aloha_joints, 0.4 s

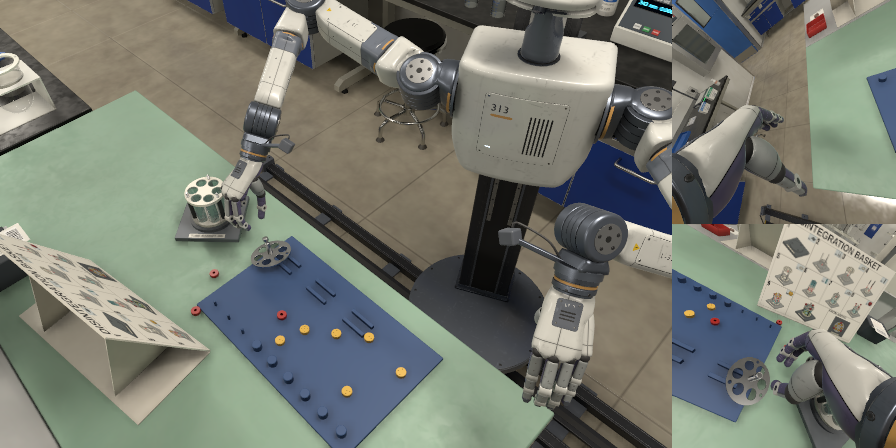R joints 58 117 -77 122 75 -30 48, 385 -518 107, 14 20 -97, 91 -42 5, 29, tips 15 25 124, 24 69 126, 6 69 125, -10 40 66, -22 39 60. L joints 80 30 -60 100 52 -98 56, 608 112 230, 0 0 -100, -100 0 0, 96, tips 15 12 123, 21 -106 124, 4 -106 125, -13 -107 122, -28 -104 102. Torso joints 624. Base. Camera 1084 14 1008, -61 -28 -74, -37 93 -6
[1.402, 0.528, -1.039, 1.741, 0.903, -1.710, 0.974, 1.00, 0.015, 0.012, 0.123, 0.021, -0.106, 0.124, 0.004, -0.106, 0.125, -0.013, -0.107, 0.122, -0.028, -0.104, 0.102, 1.020, 2.037, -1.347, 2.126, 1.303, -0.524, 0.838, 0.31, 0.015, 0.025, 0.124, 0.024, 0.069, 0.126, 0.006, 0.069, 0.125, -0.010, 0.040, 0.066, -0.022, 0.039, 0.060, 0.624, 0.000, 0.000, 0.000]

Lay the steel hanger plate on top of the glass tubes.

[1.402, 0.528, -1.039, 1.741, 0.903, -1.710, 0.974, 1.00, 0.015, 0.012, 0.123, 0.021, -0.106, 0.124, 0.004, -0.106, 0.125, -0.013, -0.107, 0.122, -0.028, -0.104, 0.102, 1.003, 1.992, -1.405, 2.125, 1.280, -0.439, 0.822, 0.31, 0.015, 0.025, 0.124, 0.024, 0.069, 0.126, 0.006, 0.069, 0.125, -0.010, 0.040, 0.066, -0.021, 0.039, 0.060, 0.624, 0.000, 0.000, 0.000]
